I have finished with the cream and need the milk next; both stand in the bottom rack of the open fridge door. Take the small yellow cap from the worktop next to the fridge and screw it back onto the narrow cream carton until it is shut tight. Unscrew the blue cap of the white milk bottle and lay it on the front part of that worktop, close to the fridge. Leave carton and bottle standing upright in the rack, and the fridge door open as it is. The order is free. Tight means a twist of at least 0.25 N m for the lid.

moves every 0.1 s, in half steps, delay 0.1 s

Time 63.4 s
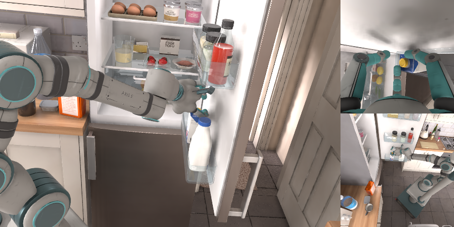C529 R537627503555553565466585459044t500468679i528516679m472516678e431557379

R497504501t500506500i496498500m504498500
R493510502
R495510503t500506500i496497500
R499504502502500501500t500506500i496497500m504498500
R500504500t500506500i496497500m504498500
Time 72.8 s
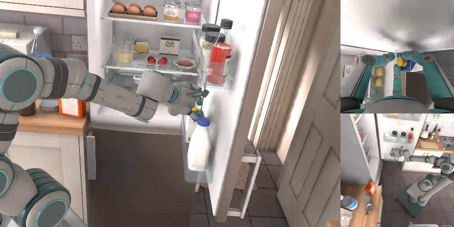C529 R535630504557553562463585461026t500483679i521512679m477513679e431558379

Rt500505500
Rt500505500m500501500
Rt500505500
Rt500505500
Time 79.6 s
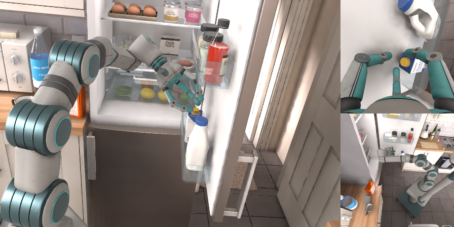C529 R533623503573552456455585527056t500468677i535517678m462519678e446569432

R479468439494530492500i500502501
R485478428492534491500
R487482427490534491500
R491486436492528493500
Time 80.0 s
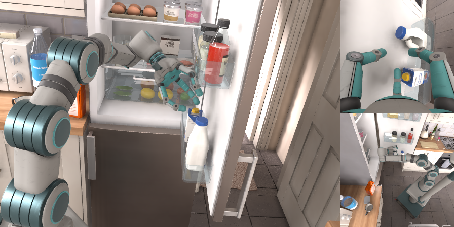C529 R528616488565546439467589531066t500457679i537521679m462522678e446568430

R495490448493522496500
R502498461495516496500
R506504475
R506504487498504499500
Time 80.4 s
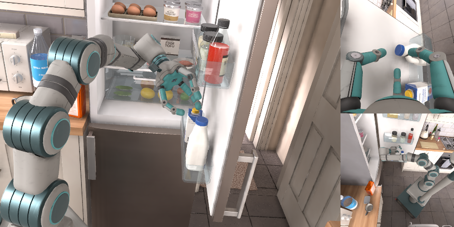C529 R527614478557541429474591532066t500457679i537521679m463522678e447567429

hold
hold
hold
R514504481
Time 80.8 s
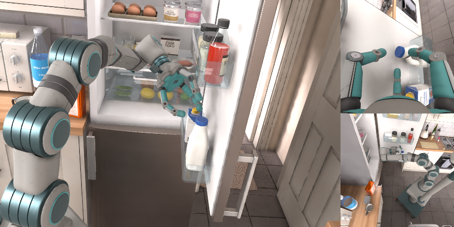C529 R528615477557541428475591532066t500457679i537521679m463522678e448567429

R528510465
R532512458
R529510461
R522506471
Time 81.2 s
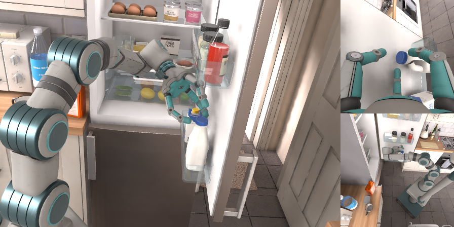C529 R533617469556541428475591532066t500457679i537521679m463522678e449565425

R514506481
R507502492
hold
hold
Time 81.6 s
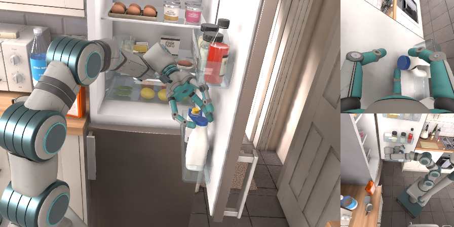C529 R536618466556541428475591532066t500457679i537521679m463522678e449564422

R500502500t500505500i495498499m503498500
R497504501
R497504501t500505500i495498500m503498500
Rt500505500i496498500m503498500
Rt500505500i497498500m503498500
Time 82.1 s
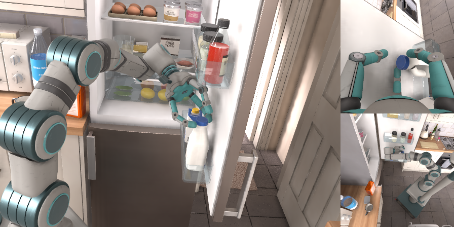C529 R536619466557541428475591532057t500463679i533519679m466520678e449564422

Rt500505500i496497500m503498500
Rt500505500i496498500m503498500
Rt500505500i496498500m503498500
Rt500505500i500501500m503498500
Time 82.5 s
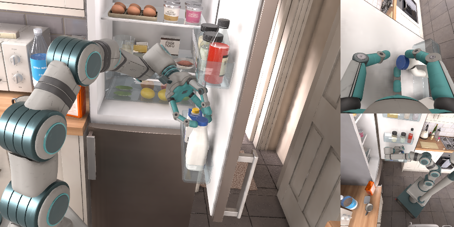C529 R536619466556541428475591532047t500469679i529517679m469518678e449564422

Rt500505500i501500500m501500500
Rt500505500m499501500
Rt500505500m499501500
Rt500505500
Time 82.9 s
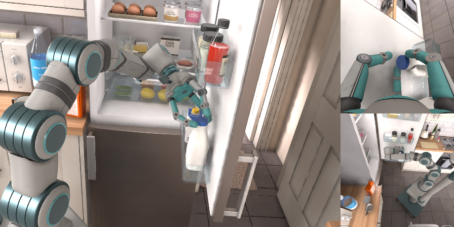C529 R536619466556541428475591532043t500476679i530517679m469518679e449564422

Rt500505500
Rt500505500
Rt500505500
Rt500505500
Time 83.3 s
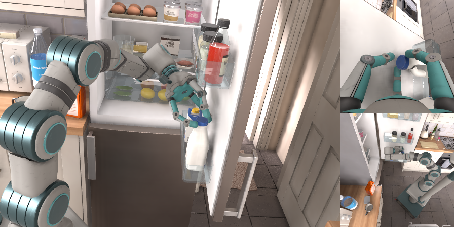C529 R536619466556541428475591532039t500482679i530517679m469518679e449564422

Rt500505500
Rt500505500
R500502500t500505500
Rt500505500
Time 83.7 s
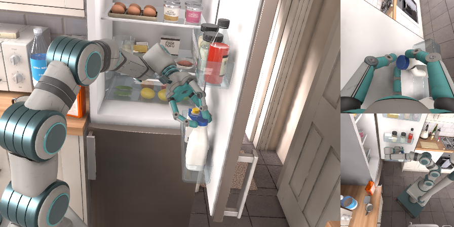C529 R536619466556541428475591532035t500488679i530517679m469518679e449564422

R500502500t500505500
R500502500t500503498i494497498m505497498
Rt500510494i483491493m516491494
Rt500501500i499500500m504498500
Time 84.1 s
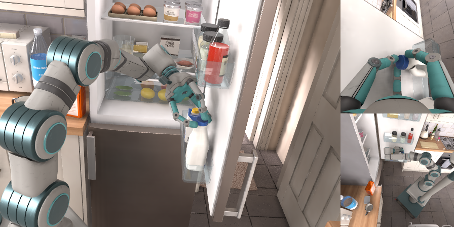C529 R536619466556541428475591532029t500494678i528516679m470517678e449564423

Rt500506497i490495495m509496496
Rt500513492i478489488m521489489
Rt500521484i467483479m531483480
R500500500t500519486i468484480m530484481
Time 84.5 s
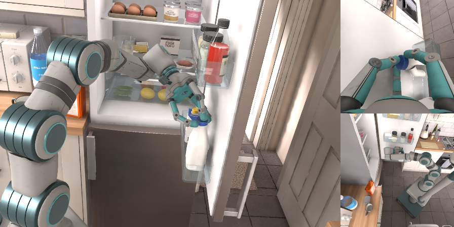C529 R536619466557540428475591532023t500498675i527514678m472515678e449564423

Rt500517488i469485481m530485482
hold
hold
Ri469486481
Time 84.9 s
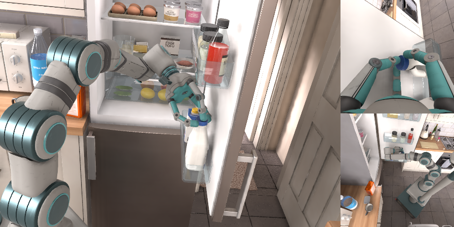C529 R536619466557540428475592532021t500499675i526513677m472514677e449565423

hold
R500500500502498501500
R498500499502482501500
R498500499500466500500
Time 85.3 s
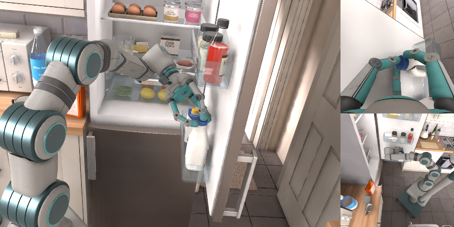C529 R536619466558541430474591531021t500499675i526513677m472514677e449564422

R497500497500458500500i469487481m530487482
R497500495501456503500
R497500495502456501500
R497500497500458500500
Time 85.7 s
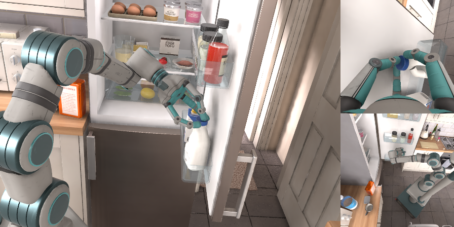C529 R536619466577541451465591522021t500499675i526513677m472514677e442558408

R499500496500458500500
R502500494502458501500
R502500494501458503500
R503500497499456502500t500516489i470487482m532488481
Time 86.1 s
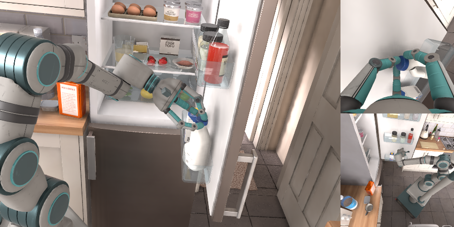C529 R536619466589541478461591510021t500499675i525514676m472514677e436555389

R503498497500456500500
R501500498502456501500i471486484m534489481
R501500498502456501500
R503500497502454501500
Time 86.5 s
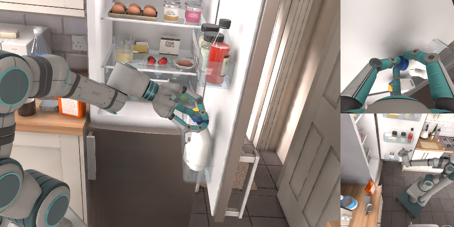C529 R537619467591541507459591496021t500499675i525514676m472514678e429556371

R503500497502454501500
R503500497502456501500
R504500495502456501500t500515490i469487482
R506500495502458501500
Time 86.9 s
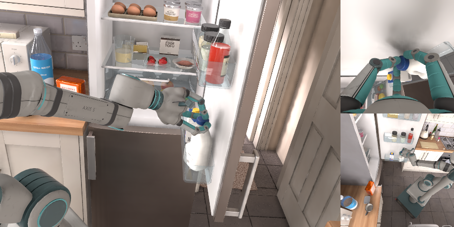C529 R537619467584540537463591484021t500500675i526514677m473514677e416561359

R506502495500462500500
R504502495499464502500m533489480
R506502495499464502500e470550530
R508504496499462502500e490524539
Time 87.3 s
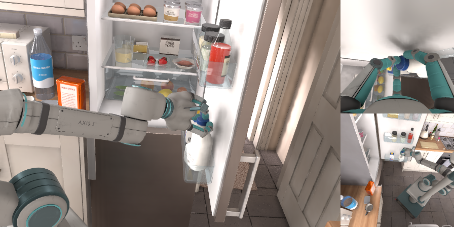C529 R537619467570541559469591474021t500500675i526514677m473514677e403573360

R508502496500466500500e503502539
Re506494521
R504502499
R504502501500500500500
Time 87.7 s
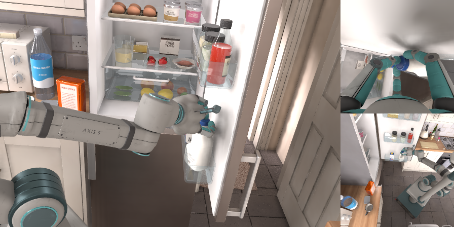C529 R537619467557541571475591468021t500500675i526514677m473514677e402575367

Rt500514489i468487481m534489480
hold
R503498499t500508495i481492491m519493491
R503492499t500501500i498499500m502499500
